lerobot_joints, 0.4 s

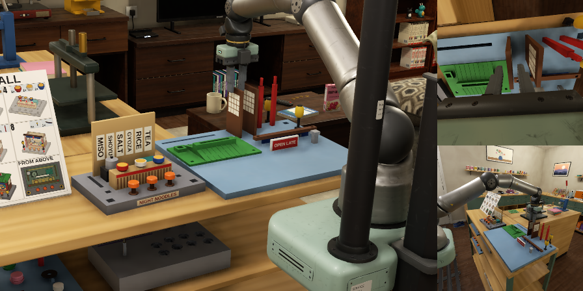R joints 12 54 10 53 -8 74 -4, 718 -95 156, 0 0 -100, 0 -100 0, 25. Torso joints 579. Base. Camera -898 950 701, 80 -49 -35, -51 -86 4
{"j1.pos": 12.2, "j2.pos": 53.9, "j3.pos": 9.8, "j4.pos": 52.6, "j5.pos": -8.3, "j6.pos": 74.0, "j7.pos": -3.9, "grip.pos": 22, "t1.pos": 578.6, "forward.pos": 0.0, "left.pos": 0.0, "turn_left.pos": 0.0}

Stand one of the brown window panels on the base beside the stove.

{"j1.pos": 12.3, "j2.pos": 55.6, "j3.pos": 9.5, "j4.pos": 55.6, "j5.pos": -8.5, "j6.pos": 69.2, "j7.pos": -3.6, "grip.pos": 22, "t1.pos": 578.6, "forward.pos": 0.0, "left.pos": 0.1, "turn_left.pos": 0.0}
